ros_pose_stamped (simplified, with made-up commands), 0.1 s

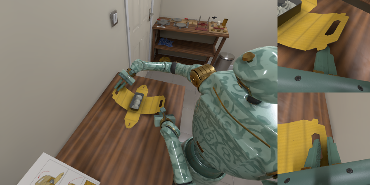R 531 -459 110, 80 40 -45, 59 -37 72, 15. L 299 -237 46, -17 -85 -50, -98 19 0, 0. Base. Camera 539 160 712, -17 -66 -73, -97 25 -1
right_pose: {position: {x: 0.5313, y: -0.4590, z: 0.1099}, orientation: {x: 0.652, y: 0.550, z: 0.508, w: 0.120}}
right_gripper: {position: 0.0146}
left_pose: {position: {x: 0.2993, y: -0.2370, z: 0.0462}, orientation: {x: 0.548, y: -0.670, z: 0.319, w: 0.386}}
left_gripper: {position: 0.0000}
base: {forward: 0.0000, left: 0.0000, turn_left: 0.000}

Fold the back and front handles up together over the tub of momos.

right_pose: {position: {x: 0.5190, y: -0.4516, z: 0.1216}, orientation: {x: 0.620, y: 0.558, z: 0.525, w: 0.170}}
right_gripper: {position: 0.0124}
left_pose: {position: {x: 0.3007, y: -0.2381, z: 0.0497}, orientation: {x: 0.549, y: -0.670, z: 0.319, w: 0.385}}
base: {forward: -0.0001, left: 0.0001, turn_left: 0.000}
